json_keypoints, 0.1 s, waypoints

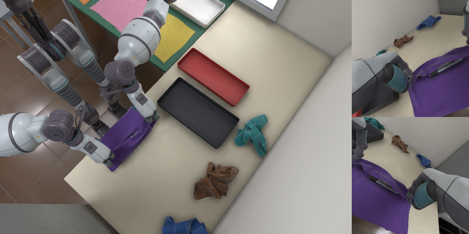R 443 -195 58, 0 0 -100, 100 0 0, 0, tips 22 54 150, 30 66 153, 6 67 153. L 457 36 57, 0 -1 -100, -100 0 0, 0, tips 21 -53 150, 30 -71 154, 6 -68 152. Base. Camera 784 -165 1047, -21 27 -94, 78 63 0
{"right": {"points": [443.4, -194.5, 178.2, 433.0, -195.0, 58.2, 453.0, -195.0, 58.1], "thumb": [21.6, 54.4, 150.4], "index": [29.9, 66.5, 153.1], "middle": [6.4, 67.4, 152.9]}, "left": {"points": [457.2, 37.6, 176.6, 447.4, 36.5, 56.6, 467.4, 36.5, 56.7], "thumb": [21.5, -53.2, 150.3], "index": [30.0, -70.5, 153.6], "middle": [6.3, -67.7, 152.1]}, "base": [0.0, 0.0, 0.000]}

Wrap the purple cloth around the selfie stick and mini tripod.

{"right": {"points": [438.3, -194.8, 169.4, 428.7, -195.0, 49.4, 448.7, -194.8, 49.5], "thumb": [23.4, 67.1, 145.4], "index": [29.3, 57.0, 150.0], "middle": [6.6, 63.4, 150.9]}, "left": {"points": [452.8, 37.5, 168.7, 443.1, 36.5, 48.7, 463.1, 36.6, 48.7], "thumb": [23.9, -65.8, 145.4], "index": [29.4, -59.5, 149.6], "middle": [6.3, -66.0, 151.3]}, "base": [0.0, 0.2, 0.000]}
